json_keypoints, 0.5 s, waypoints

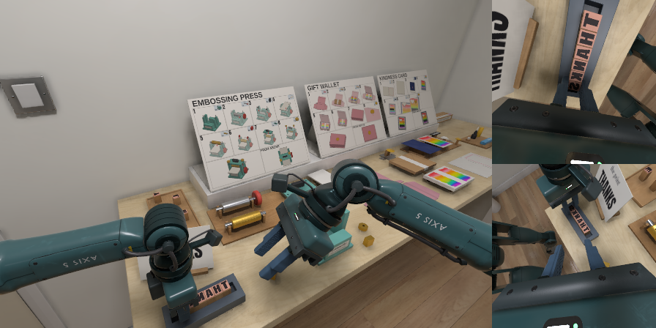R 400 -90 153, 0 64 -77, 100 0 -1, 40. L 404 71 41, -1 1 -100, -94 -34 0, 21. Base. Camera 119 -13 517, 86 -13 -49, -15 -99 0
{"right": {"points": [400.2, -166.5, 245.4, 370.0, -89.6, 153.4, 429.9, -89.8, 153.1]}, "left": {"points": [404.8, 69.7, 160.6, 384.6, 64.2, 40.7, 423.1, 77.9, 40.5]}, "base": [0.0, 0.0, 0.000]}

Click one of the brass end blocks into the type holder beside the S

{"right": {"points": [400.0, -169.7, 245.4, 370.6, -92.4, 153.4, 430.4, -93.2, 153.1]}, "left": {"points": [404.8, 69.8, 163.5, 377.5, 61.7, 43.6, 430.1, 80.4, 43.4]}, "base": [0.0, 0.2, 0.000]}
